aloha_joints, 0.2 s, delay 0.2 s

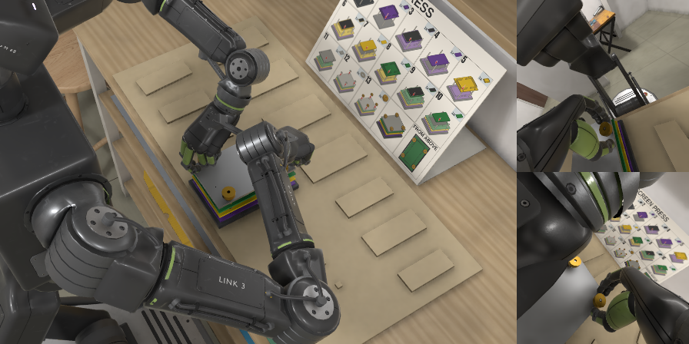R joints 55 34 -73 115 34 -74 52, 452 -48 93, -1 1 -100, 91 42 0, 30, tips 19 26 124, 24 69 125, 7 72 125, -10 42 58, -22 41 53. L joints 81 23 -101 94 118 -83 -103, 333 52 93, 0 0 -100, 98 18 0, 35, tips 15 -21 124, 24 -72 125, 6 -72 125, -10 -41 62, -22 -39 57. Torso joints 450. Base. Camera 4 -709 1191, 30 50 -81, 86 -52 0
[1.419, 0.397, -1.757, 1.648, 2.054, -1.450, -1.795, 0.37, 0.015, -0.021, 0.124, 0.024, -0.072, 0.125, 0.006, -0.072, 0.125, -0.010, -0.041, 0.062, -0.022, -0.039, 0.057, 0.958, 0.599, -1.267, 2.011, 0.601, -1.288, 0.900, 0.31, 0.019, 0.026, 0.124, 0.024, 0.069, 0.125, 0.007, 0.072, 0.125, -0.010, 0.042, 0.058, -0.022, 0.041, 0.053, 0.450, 0.000, 0.000, 0.000]

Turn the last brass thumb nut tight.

[1.421, 0.400, -1.756, 1.654, 2.054, -1.451, -1.790, 0.36, 0.015, -0.022, 0.124, 0.024, -0.072, 0.125, 0.006, -0.072, 0.125, -0.010, -0.041, 0.064, -0.021, -0.040, 0.059, 0.961, 0.599, -1.269, 2.013, 0.607, -1.290, 0.896, 0.35, 0.015, 0.023, 0.125, 0.023, 0.072, 0.125, 0.007, 0.072, 0.125, -0.010, 0.041, 0.064, -0.022, 0.040, 0.058, 0.450, 0.000, 0.000, 0.001]
